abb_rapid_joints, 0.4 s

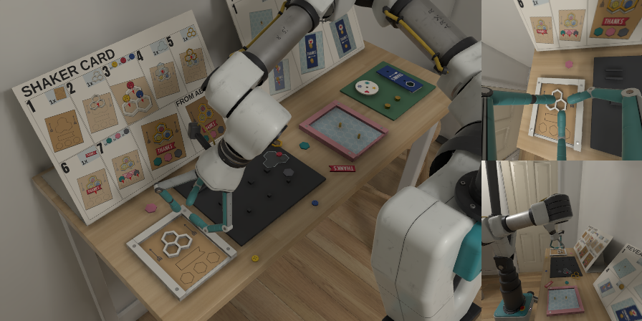R joints 114 13 -103 116 -106 61 44, 447 166 58, 36 34 -87, -31 -83 -46, 24, tips 0 -19 168, 16 9 167, -16 9 167. Torso joints 269. Camera -87 468 808, 54 -46 -71, -65 -76 0
MoveAbsJ [114.2,13.3,-102.7,116.0,-106.0,60.6,43.6], vmax, fine, tool0;
g_MoveTo 24.1;
Set_thumb [0.0,-18.9,168.1];
Set_index [15.7,8.9,167.5];
Set_middle [-16.1,9.1,167.5];
Set_torso [268.6];

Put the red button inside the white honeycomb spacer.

MoveAbsJ [115.1,23.7,-106.2,136.4,-134.5,65.6,58.2], vmax, fine, tool0;
g_MoveTo 24.7;
Set_thumb [0.0,-19.6,168.6];
Set_index [15.8,8.9,167.4];
Set_middle [-16.2,9.1,167.4];
Set_torso [270.1];
